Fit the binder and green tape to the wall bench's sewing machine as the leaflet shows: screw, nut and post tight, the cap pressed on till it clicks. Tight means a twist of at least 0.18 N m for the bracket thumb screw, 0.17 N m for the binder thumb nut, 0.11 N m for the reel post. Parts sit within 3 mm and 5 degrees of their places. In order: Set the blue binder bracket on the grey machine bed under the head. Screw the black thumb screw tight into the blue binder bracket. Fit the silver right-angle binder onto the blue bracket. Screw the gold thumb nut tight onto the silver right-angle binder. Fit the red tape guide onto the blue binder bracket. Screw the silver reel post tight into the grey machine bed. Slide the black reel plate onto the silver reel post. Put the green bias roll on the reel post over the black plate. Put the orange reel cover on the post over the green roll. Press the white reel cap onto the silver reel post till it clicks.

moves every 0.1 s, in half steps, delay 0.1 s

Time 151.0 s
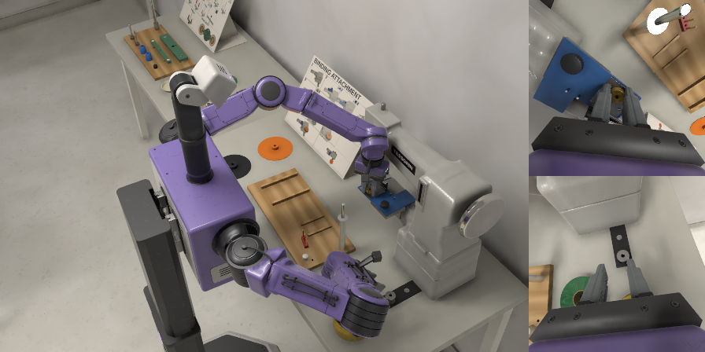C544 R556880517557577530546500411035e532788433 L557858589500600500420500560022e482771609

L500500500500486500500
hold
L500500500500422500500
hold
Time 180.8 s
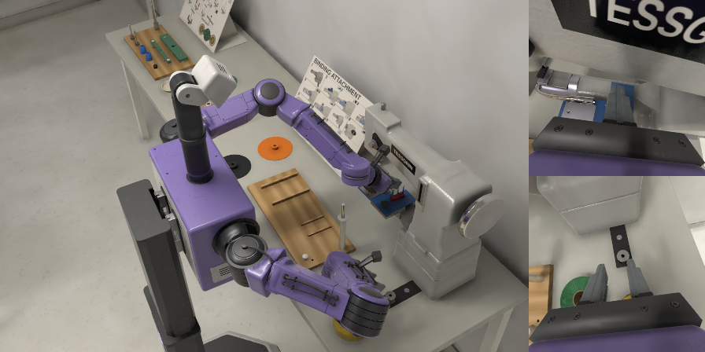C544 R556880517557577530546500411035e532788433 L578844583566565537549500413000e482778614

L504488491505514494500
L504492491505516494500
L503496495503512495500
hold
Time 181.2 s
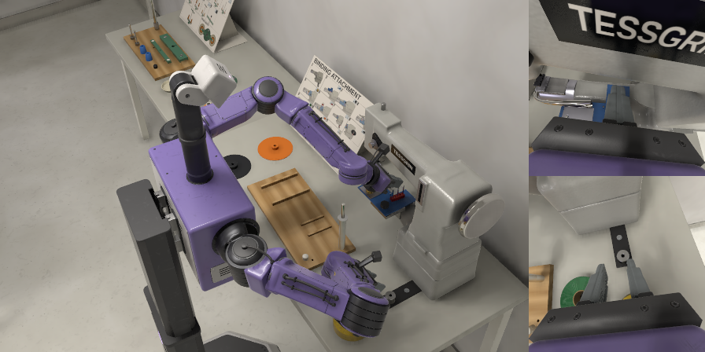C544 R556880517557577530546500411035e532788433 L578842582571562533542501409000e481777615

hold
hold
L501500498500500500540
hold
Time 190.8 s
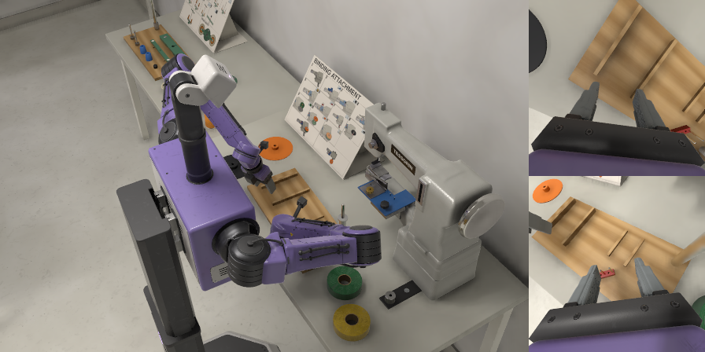C544 R501884581524570568594501465059e537802491 L471891633520596521581496441058e410778653

R473500529 L420506615531414514500
L418504614535414510500e502508501
L417502614538416504500e502506501
L418500610541420501500e499508502
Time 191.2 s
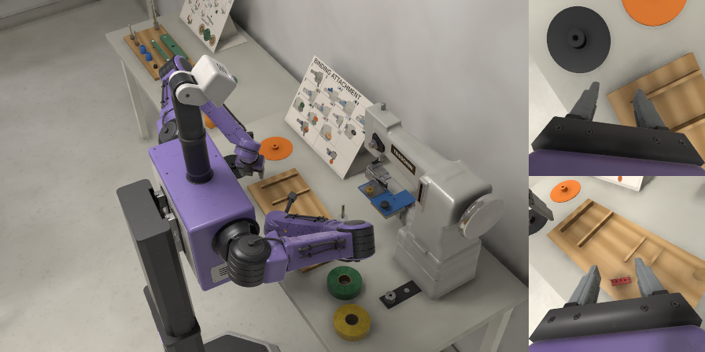C544 R495884587521567571596500472059e535804497 L458892652497592540599509487058e408780653

L425498600541430497500
L434498586537442495500
L448496571533456495500
L460496554526466497500
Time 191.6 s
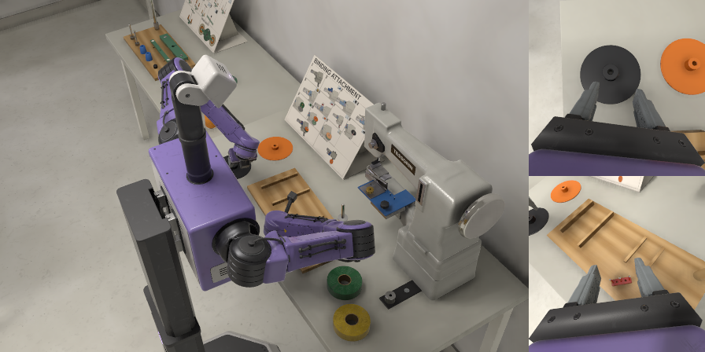C544 R495884587521567571596500472059e535804496 L446892668478582553595506530058e407782653

L476496533517480497500
L488498516
hold
hold
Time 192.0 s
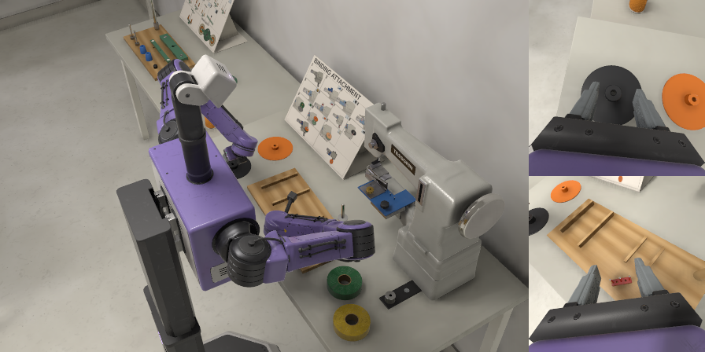C544 R495884587521567571596500472059e535804496 L441892675472576558590500544058e406783653

hold
hold
R500518500500498500500
R500534500500496500500
R500544500
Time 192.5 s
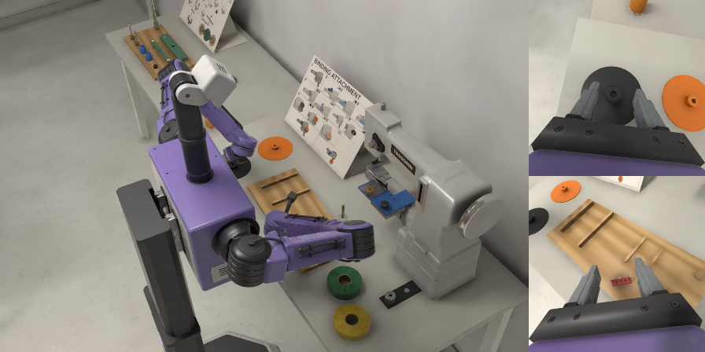C544 R495884587521567571596500472059e535805496 L441892676472576558590500544058e406783653

R500540500500496500500
R500528500
hold
hold
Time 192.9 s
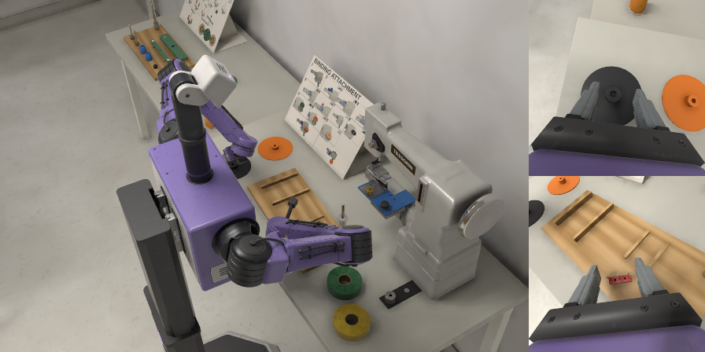C544 R495891587519567572597500474059e533809496 L441892676472576559590500544058e406783653

hold
hold
R501500498500500500460
R501500498500500500460
R500500500500500500460
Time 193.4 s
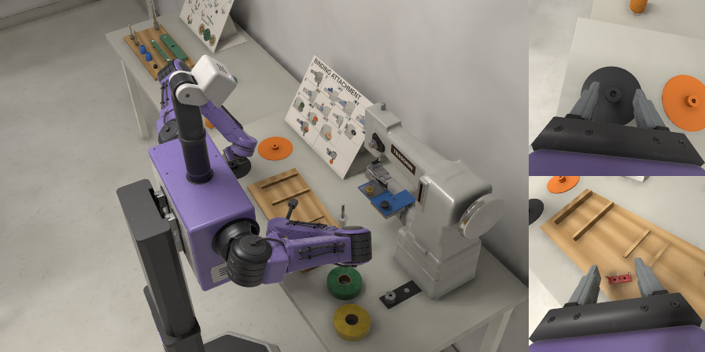C544 R495892587519567572597500474057e533809496 L441892676472576559590500544058e406783653

R500500500500500500490
R500500500500500500490
R500500500500500500490
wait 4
R500474500
R504446500500502500500
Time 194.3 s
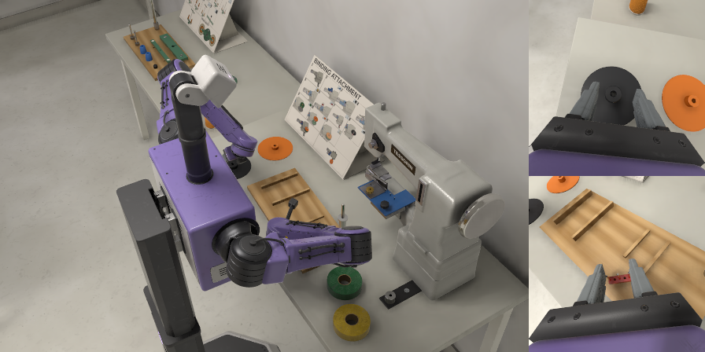C544 R495892587519567572597500474041e533809496 L441892676472576559590500544058e406783653

R524412500500508500500
R547396498500514500500
R572388498500520500500
R586390496500524500500
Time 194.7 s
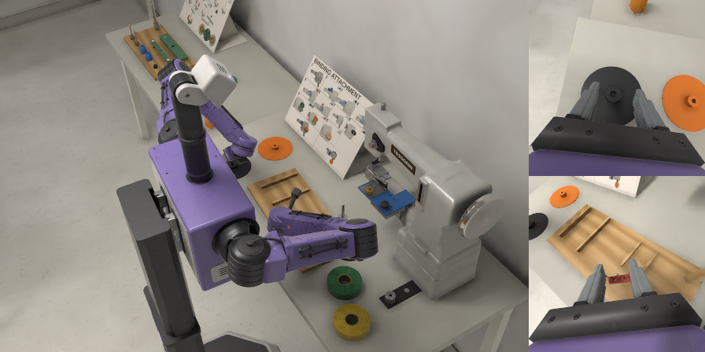C544 R500878587522567571595500470041e536801495 L441892676472576559590500544058e406783653

R597392496500528500500
R603396497500530500500
R608402495500532500500
R611406494500532500500
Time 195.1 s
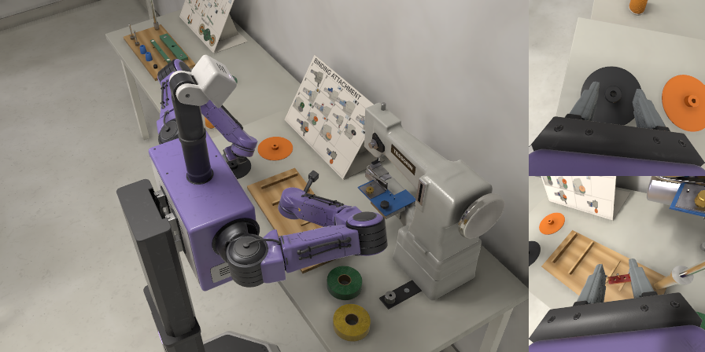C544 R516860586533567566589500455041e540788488 L441892676472576559590500544058e406783653

R616412492500534500500
R619416491500534500500
R624424489500536500500
R629432489500538500500
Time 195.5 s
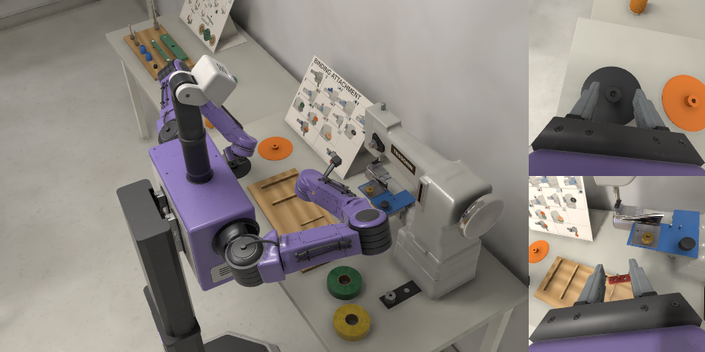C544 R535845585545567559579500439041e541779481 L441892676472576559590500544058e406783653

R634448487501540498500
R634466487501540498500
R622490488501538498500
R604508489500534500500
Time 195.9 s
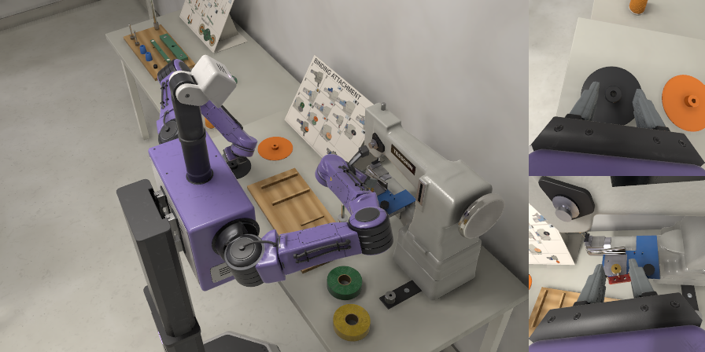C544 R557837583557567547564500423041e540774478 L441892676472576559590500544058e406783653

R581520491500528500500
R561524493500522500500
R535518496
hold
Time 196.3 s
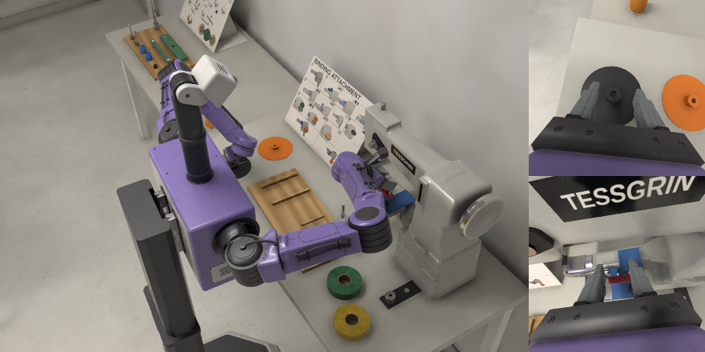C544 R571840581564567538551501414041e540776481 L441892676472576559590500544058e406783653

hold
hold
R513500506
R525502514
R528506515
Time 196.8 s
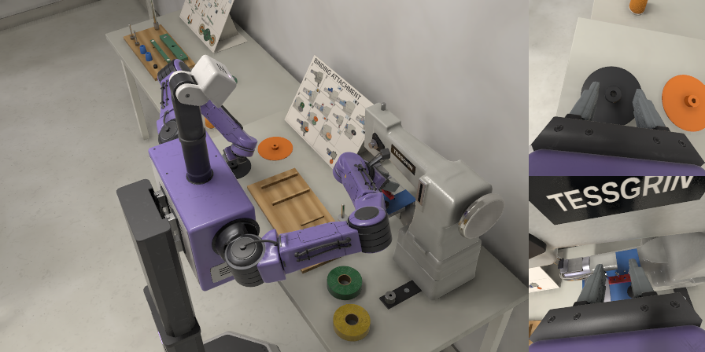C544 R572841582564567537549500413041e540777482 L441892676472576559590500544058e406783653

R523512513499500497500
hold
hold
R501502498
